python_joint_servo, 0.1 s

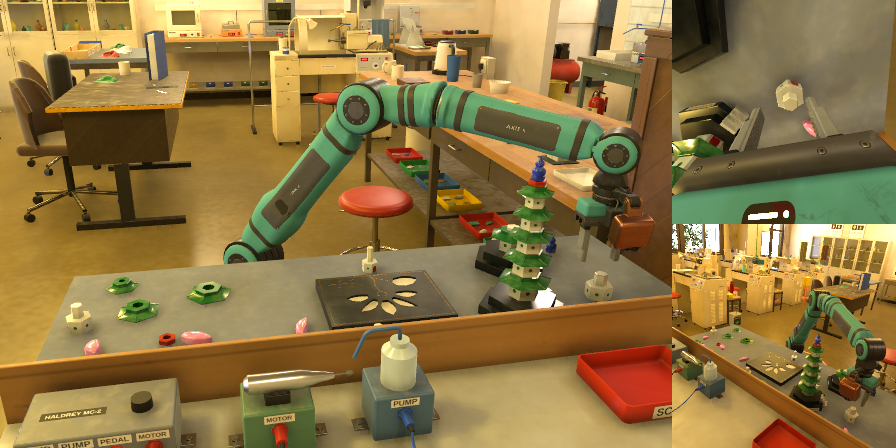R joints -59 32 66 0 82 57, 535 775 94, 0 -1 -100, -2 100 -1, 59. Camera 1660 185 619, -93 3 -37, 4 100 0
arm.servo_j([-1.023, 0.564, 1.151, -0.004, 1.427, 1.003])
arm.gripper.move(0.059)

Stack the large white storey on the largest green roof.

arm.servo_j([-1.019, 0.588, 1.135, -0.006, 1.414, 1.022])
